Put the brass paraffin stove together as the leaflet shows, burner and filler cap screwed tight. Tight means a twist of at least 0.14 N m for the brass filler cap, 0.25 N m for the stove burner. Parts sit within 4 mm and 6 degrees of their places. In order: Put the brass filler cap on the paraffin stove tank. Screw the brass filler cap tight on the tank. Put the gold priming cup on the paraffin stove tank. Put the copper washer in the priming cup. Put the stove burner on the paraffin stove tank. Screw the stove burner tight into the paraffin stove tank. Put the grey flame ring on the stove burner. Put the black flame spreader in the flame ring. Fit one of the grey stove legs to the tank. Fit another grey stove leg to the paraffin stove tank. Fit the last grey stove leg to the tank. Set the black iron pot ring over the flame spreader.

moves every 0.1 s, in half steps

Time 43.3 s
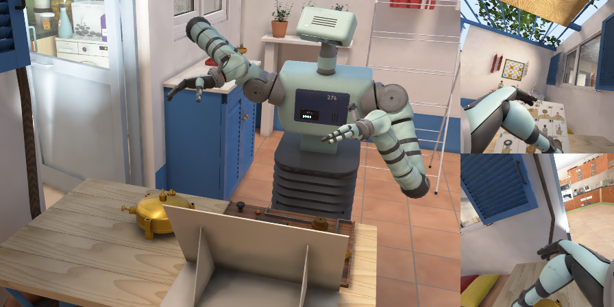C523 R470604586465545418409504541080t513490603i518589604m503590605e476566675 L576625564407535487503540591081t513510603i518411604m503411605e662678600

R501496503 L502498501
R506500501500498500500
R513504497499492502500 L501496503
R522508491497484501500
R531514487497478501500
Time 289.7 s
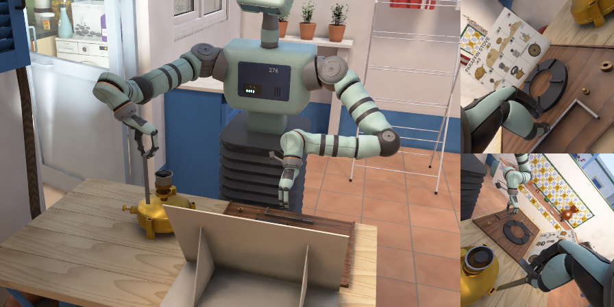C523 R447633549500600500594500465008t513528604i518548606m503549605e430609624 L551686577508600498530500595017t512475604i518446605m503446606e629638595

hold
hold
hold
hold
hold
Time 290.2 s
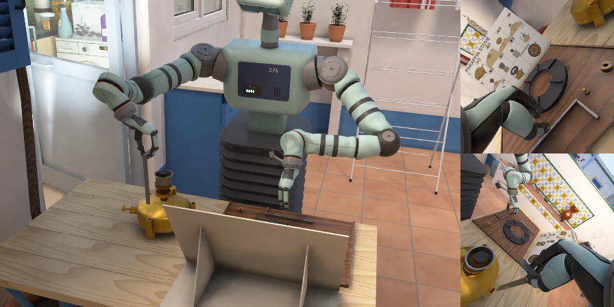C523 R447633549500600500594500465008t513528604i518548606m503549605e430609624 L551686577508600498530500595017t512475604i518446605m503446606e629638595

hold
hold
R501504503
R504514502
R504526502
R504532502
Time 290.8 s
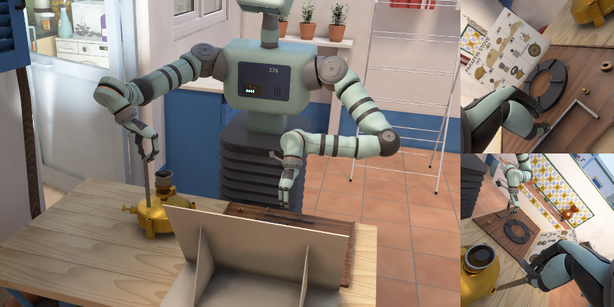C523 R448637549500600500594500465008t513528604i518548606m503549605e431611624 L551686577508600498530500595017t512475604i518446605m503446606e629638595

R504530502
R503528504
R501520503
R501514503
R501510503
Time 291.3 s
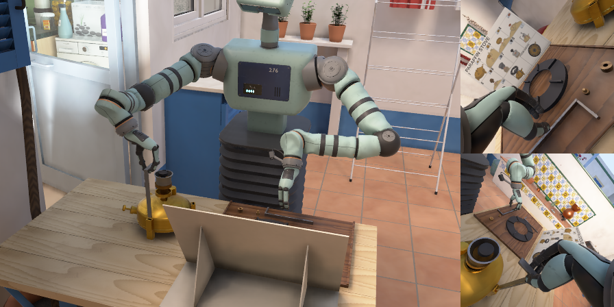C523 R448645549500600500594500465008t513528604i518548606m503549605e431615625 L551686577508600498530500595017t512475604i518446605m503446606e629638595

R501508503
hold
R503498504
hold
hold
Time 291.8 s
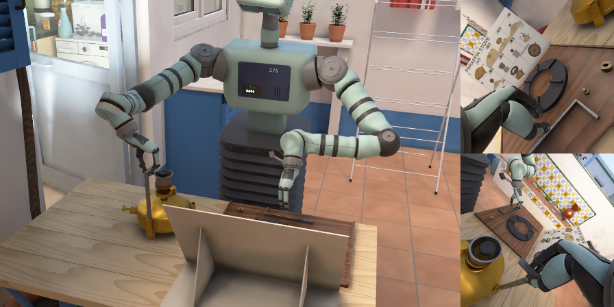C523 R448646549500600500594500465008t513528604i518548606m503549605e431616625 L551686577508600498530500595017t512475604i518446605m503446606e629638595

hold
R501498503
hold
R501498503
hold
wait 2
